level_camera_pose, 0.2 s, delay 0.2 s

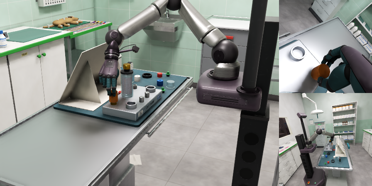R -111 523 1316, 1 100 0, -13 0 -99, 30, tips 15 24 124, 24 69 125, 6 70 125, -10 40 64, -22 39 58. Base. Camera 635, 0 37 93, 100 0 0
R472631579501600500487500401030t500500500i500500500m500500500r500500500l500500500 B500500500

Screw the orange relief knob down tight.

R472631579500600500418500443015t503529490i498485496m499486495r500500496l501501497
